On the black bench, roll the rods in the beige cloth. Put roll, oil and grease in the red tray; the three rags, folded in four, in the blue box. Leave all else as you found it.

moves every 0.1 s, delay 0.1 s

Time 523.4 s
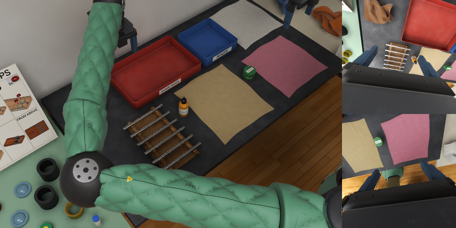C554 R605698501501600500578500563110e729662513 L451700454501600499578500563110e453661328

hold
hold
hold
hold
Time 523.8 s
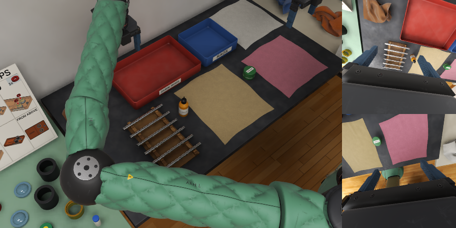C554 R608698502500600500578500562110e732663512 L454698455500600500578501562110e453660329

L500502496500502500460 B500500500
L505503493500505500460
L511506488500508500460
L515510482500512500460
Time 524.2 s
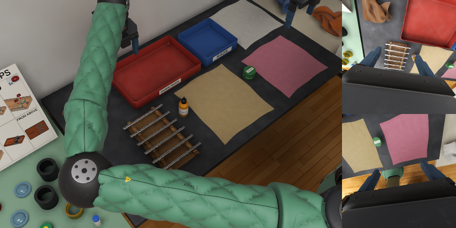C554 R607698502500600500578500563110e732663512 L455700453500600499581500558081e453661328

R502498498 L517514479500515500463
L518516478500517500500
L519518476500518499500e498510484
L518517477500518499500e499507486
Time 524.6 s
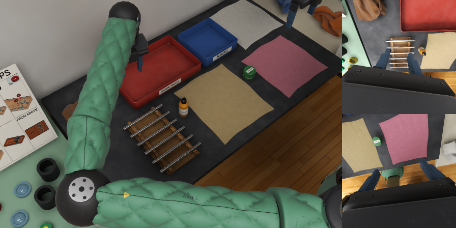C554 R607698502500600500578500562110e732663512 L463707444499600500593501538037e451665320

L519517476500519500500
L520516476500518500500
L521516476500518499500
L519517477500518499500
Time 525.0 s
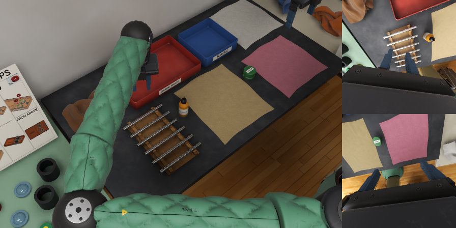C554 R607698502500600500578500563110e732663512 L471715434500600500599500510034e451668310

L519517477500518500500
L519517477500517500500e500508486
L520517476500518500500e501505488
L520517476500518500500
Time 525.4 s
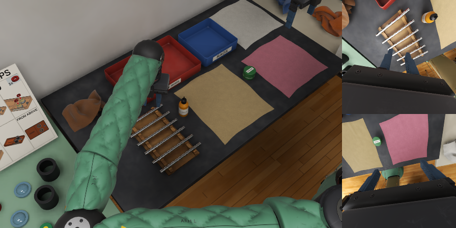C554 R607698502500600500578500563110e732663512 L480724423500600500598500479034e451672299

L520517477500518499500
L520516477500518499500
L519517477500518500500
L519517476500518500500
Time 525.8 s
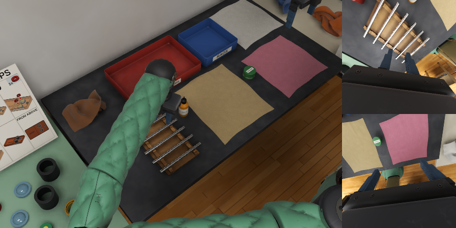C554 R607698502500600500578500563110e732663512 L489732413500600500588500453034e452676292

L520517477500518500500
L520517477500518500500
L520519477500518500500e502505489
L519522477500517500500
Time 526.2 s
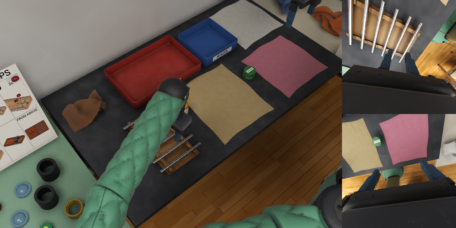C554 R607698502500600500578500563110e732663512 L496740404500600501574500433034e453679286

L514527483500512500500
L510532488499506499500
L505525494
L502515498500500500500
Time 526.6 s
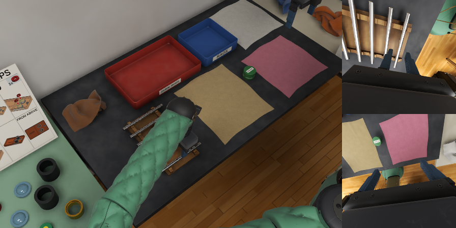C554 R607698502500600500578500562110e732663512 L502752398501600500563499422034e454683282

L501506499
hold
R501498499
L501499499
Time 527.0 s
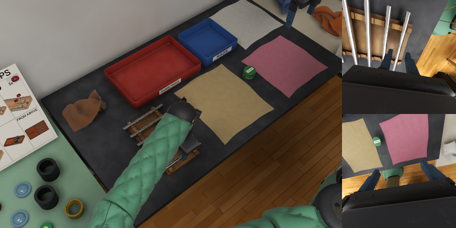C554 R607698502500600500578500563110e732663512 L502755397500600500563500422034e454684282

hold
hold
L501498499
hold
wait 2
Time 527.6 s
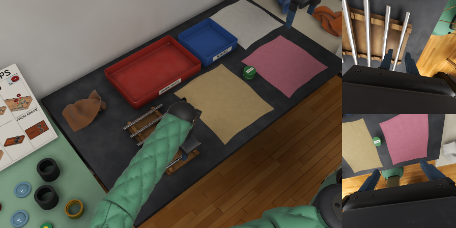C554 R607698502500600500578500563110e732663512 L502755397500600500563500422034e454684281

L501500499
L501502499
L501506500
L501510500500501500500
L502511500
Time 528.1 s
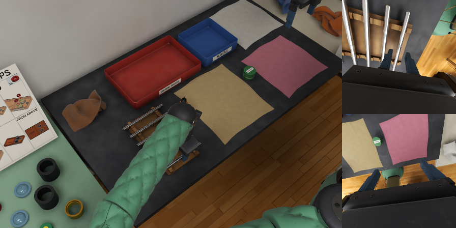C554 R607698502500600500578500562110e732663512 L502757397501600500563499422034e454686282

L502510500
L501507500501500501500
L501504500
L501501499
